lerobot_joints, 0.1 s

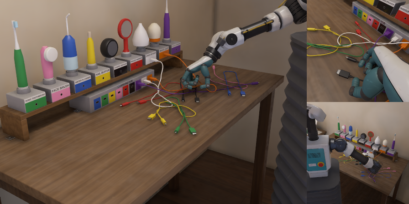R joints -25 53 103 66 -31 16, 360 -390 32, 6 45 -89, 99 -14 0, 16, tips 17 25 106, 17 69 108, 6 43 74, -10 41 66, -21 39 59. Torso joints 427. Base. Camera 651 938 533, -9 -92 -38, -99 10 -1
{"j1.pos": -24.5, "j2.pos": 52.6, "j3.pos": 102.8, "j4.pos": 65.9, "j5.pos": -30.9, "j6.pos": 16.1, "grip.pos": 17, "thumb_x.pos": 17.2, "thumb_y.pos": 25.1, "thumb_z.pos": 106.2, "index_x.pos": 17.2, "index_y.pos": 68.6, "index_z.pos": 107.9, "middle_x.pos": 6.4, "middle_y.pos": 43.3, "middle_z.pos": 74.3, "ring_x.pos": -9.6, "ring_y.pos": 40.5, "ring_z.pos": 66.2, "little_x.pos": -21.2, "little_y.pos": 38.7, "little_z.pos": 59.4, "t1.pos": 426.9, "forward.pos": 0.0, "left.pos": 0.0, "turn_left.pos": 0.0}

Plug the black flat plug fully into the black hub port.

{"j1.pos": -23.5, "j2.pos": 50.1, "j3.pos": 102.8, "j4.pos": 64.4, "j5.pos": -32.5, "j6.pos": 15.2, "grip.pos": 17, "thumb_x.pos": 17.1, "thumb_y.pos": 25.0, "thumb_z.pos": 106.2, "index_x.pos": 17.2, "index_y.pos": 68.6, "index_z.pos": 107.9, "middle_x.pos": 6.6, "middle_y.pos": 43.2, "middle_z.pos": 73.7, "ring_x.pos": -9.6, "ring_y.pos": 40.8, "ring_z.pos": 65.8, "little_x.pos": -20.8, "little_y.pos": 39.5, "little_z.pos": 59.9, "t1.pos": 426.9, "forward.pos": 0.1, "left.pos": 0.1, "turn_left.pos": 0.0}
